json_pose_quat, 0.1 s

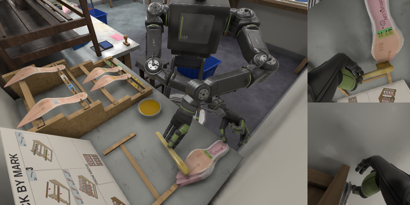R 577 219 831, 96 -1 -27, 4 99 10, 40, tips 14 19 124, 24 74 126, 6 74 125, -9 40 66, -21 39 60. L 670 -17 866, 87 -39 -31, 31 -6 95, 3, tips 11 -39 123, 21 -55 127, 4 -58 126, -12 -59 121, -28 -65 110. Base. Camera 928 -15 1387, -65 -16 -75, -23 97 -1
{"right": {"position": [0.577, 0.219, 0.831], "rotation": [0.605, 0.045, 0.795, 0.027], "gripper": 0.040, "thumb": [0.014, 0.019, 0.124], "index": [0.024, 0.074, 0.126], "middle": [0.006, 0.074, 0.125], "ring": [-0.009, 0.040, 0.066], "little": [-0.021, 0.039, 0.060]}, "left": {"position": [0.670, -0.017, 0.866], "rotation": [0.504, 0.664, 0.463, 0.301], "gripper": 0.003, "thumb": [0.011, -0.039, 0.123], "index": [0.021, -0.055, 0.127], "middle": [0.004, -0.058, 0.126], "ring": [-0.012, -0.059, 0.121], "little": [-0.028, -0.065, 0.110]}, "base": [0.000, 0.000, 0.000]}

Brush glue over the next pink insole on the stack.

{"right": {"position": [0.578, 0.217, 0.826], "rotation": [0.601, 0.048, 0.798, 0.028], "gripper": 0.041, "thumb": [0.025, 0.017, 0.125], "little": [-0.021, 0.039, 0.059]}, "left": {"position": [0.684, -0.006, 0.865], "rotation": [0.504, 0.663, 0.464, 0.301], "gripper": 0.000, "thumb": [0.014, -0.051, 0.118], "index": [0.020, -0.047, 0.124], "middle": [0.004, -0.058, 0.125], "ring": [-0.011, -0.053, 0.119]}}
